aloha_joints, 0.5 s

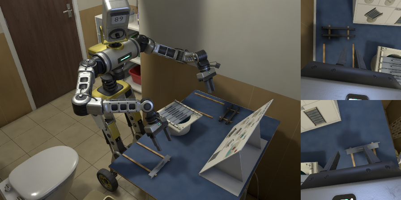R joints 85 50 -89 94 -116 67 50, 581 -258 963, 50 -1 -87, -3 -100 0, 72. L joints 60 38 -43 94 -127 91 25, 579 221 1013, 49 -10 -86, -20 -98 0, 22. Torso joints 420. Base. Camera 1047 -948 1810, -51 64 -58, 79 61 -1
[1.056, 0.669, -0.742, 1.647, -2.223, 1.581, 0.443, 0.20, 1.484, 0.879, -1.546, 1.635, -2.020, 1.172, 0.869, 0.66, 0.420, 0.000, 0.000, 0.000]

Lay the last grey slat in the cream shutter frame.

[1.056, 0.670, -0.742, 1.648, -2.223, 1.580, 0.443, 0.20, 1.355, 0.920, -1.568, 1.516, -2.044, 0.984, 0.746, 0.66, 0.420, 0.000, 0.000, 0.000]
